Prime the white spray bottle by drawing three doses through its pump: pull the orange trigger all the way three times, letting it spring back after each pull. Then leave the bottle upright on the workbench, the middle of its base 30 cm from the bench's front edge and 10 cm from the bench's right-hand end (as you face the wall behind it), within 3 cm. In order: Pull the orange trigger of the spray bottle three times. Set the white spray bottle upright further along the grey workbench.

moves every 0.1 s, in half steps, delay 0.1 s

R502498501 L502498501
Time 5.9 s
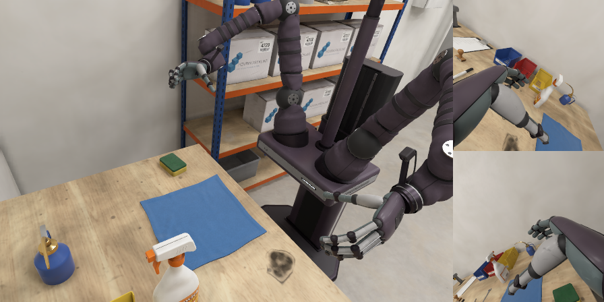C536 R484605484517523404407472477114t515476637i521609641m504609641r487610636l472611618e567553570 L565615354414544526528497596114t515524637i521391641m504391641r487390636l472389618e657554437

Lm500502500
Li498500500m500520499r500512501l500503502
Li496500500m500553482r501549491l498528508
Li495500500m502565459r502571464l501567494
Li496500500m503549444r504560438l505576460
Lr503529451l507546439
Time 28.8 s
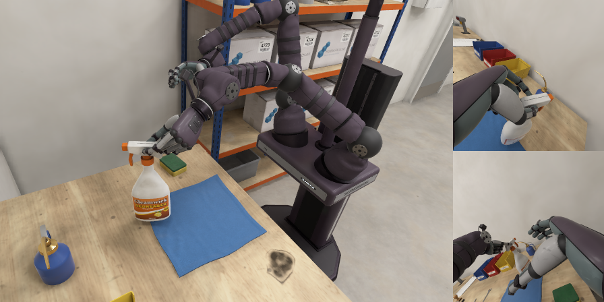C536 R483605484517523404407472477114t515476637i521609641m504609641r487610636l472611618e567553570 L459613407421562499499500600006t515472639i516440640m507463566r491463558l477465552e567595498

L449494627500530500500e515502529
L450494630502530501500e514502526
L452494624502528501500e510506521
L454496616502526501500e508504517
L460498601500522500500e504504512
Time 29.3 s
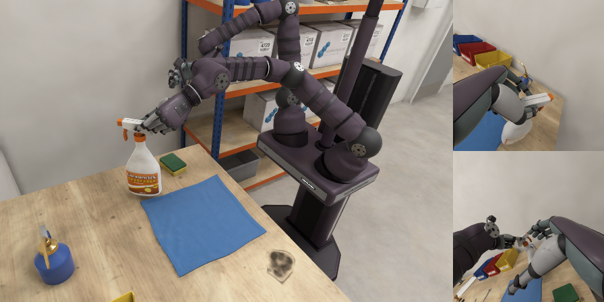C536 R483605484517523404407472477114t515476637i521609641m504609641r487610636l472611618e568553570 L447613434423562515519500598006t515472639i516440640m507463566r491463558l477465552e570595503

L467502586500520500500
L476506568499516502500
L483512551499512502500
L490518534
L497522519500504500500
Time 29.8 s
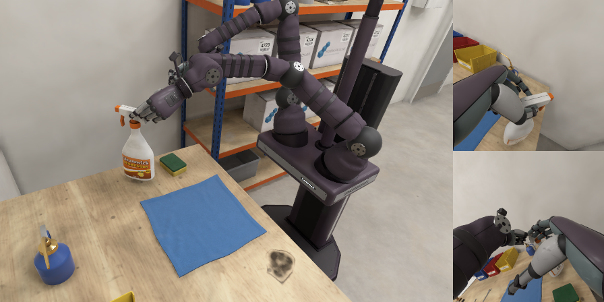C536 R483605484517523404407472477114t515476637i521609641m504609641r487610636l472611618e567553570 L442615448425562523529500596006t516472639i516440640m507463566r491463558l477465552e570596506

L502522508
L503518502502502501500
L504512501
hold
hold
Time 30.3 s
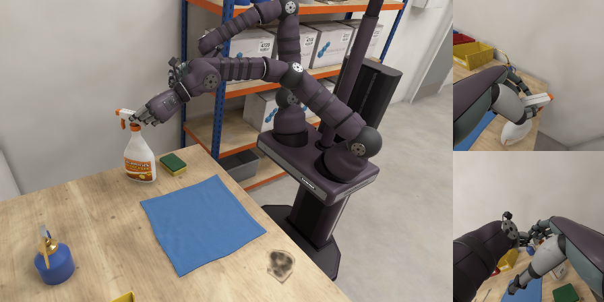C536 R483605484517523404407472477114t515476637i521609641m504609641r487610636l472611618e567553570 L441620450425562524531500595006t515472639i516440640m507463566r491463558l477465552e570597506

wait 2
L504498498t504482494i502520492
L504496498t501500500i500501500
L507496497t500502500i500498500
Lt500503500i500496500
L507496497t500512500i500490500m500501503r500502503l500501503
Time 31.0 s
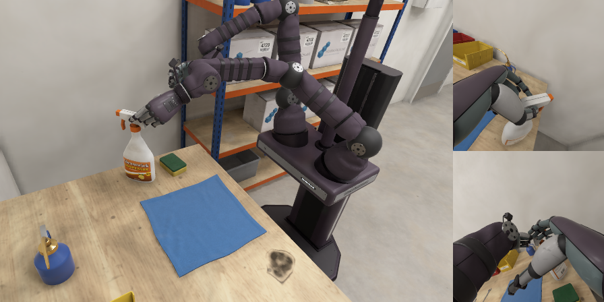C536 R483605484517523404407472477114t515476637i521609641m504609641r487610636l472611618e567553570 L441620450425561524531500595010t515475639i515438641m507463566r491463558l477465552e571597506

L507498497t500523500i500481500m500501507r500503507l501503506
L512494496t500523499i500488500m500501507r500504508l501503508
L521486494t500511500m500500508r500502508l501502507
L533474490t500499500m500501507r500501505
L548462486r500500504l500500502
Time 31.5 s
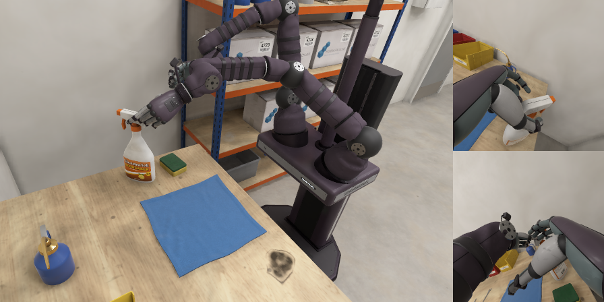C536 R483605484517523404407472477114t515476637i521609641m504609641r487610636l472611618e567553570 L443619449425561524531500595040t515498639i515422641m507464575r491468567l478468561e572595507

L564450480m500501503l500500501
L576438476t500499500l500500501
L584434474e554444509
L585434473
L576440476
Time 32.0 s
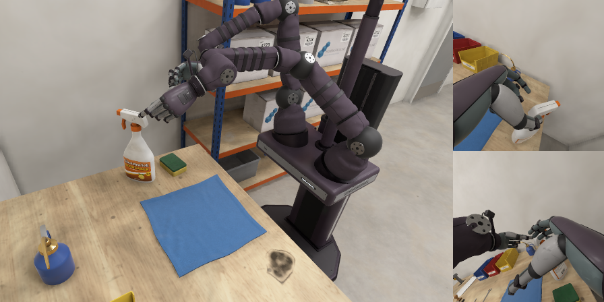C536 R483605484517523404407472477114t515476637i521609641m504609641r487610636l472611618e567553570 L455609445425561524531500595035t515494640i515422641m507465580r491468570l478468562e581584508

L564450480
L542466487
L524482492
hold
hold
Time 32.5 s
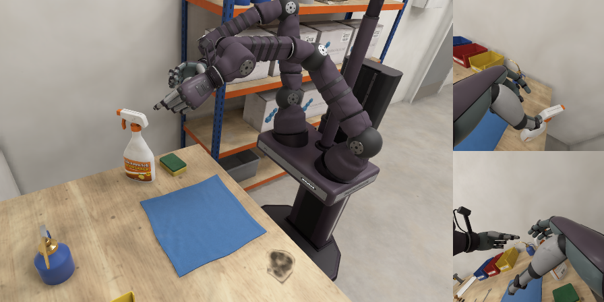C536 R483605484517523404407472477114t515476637i521609641m504609641r487610636l472611618e567553570 L464601442425561524531500595035t515494640i515422641m507465580r491468570l478468562e587579508

hold
hold
hold
hold
L504498498
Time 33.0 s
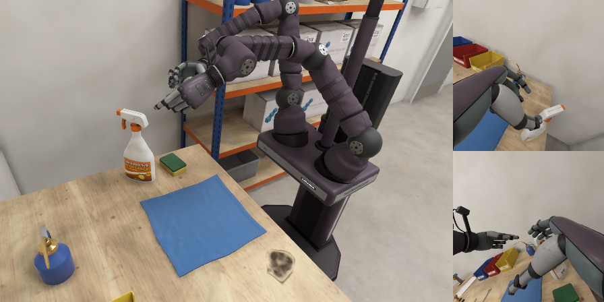C536 R483605484517523404407472477114t515476637i521609641m504609641r487610636l472611618e567553570 L465601442425561524531500595035t515494640i515422641m507465580r491468570l478468562e587579508

hold
hold
hold
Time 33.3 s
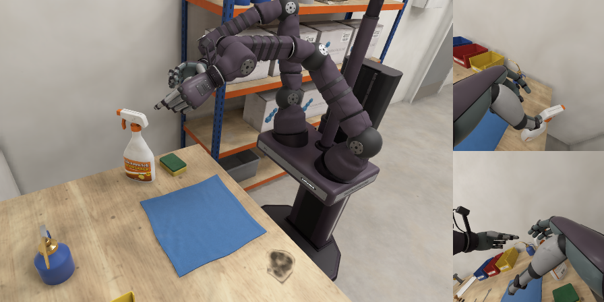C536 R483605484517523404407472477114t515476637i521609641m504609641r487610636l472611618e567553570 L465601442425561524531500595035t515494640i515422641m507465580r491468570l478468562e587579508

L503498499
done
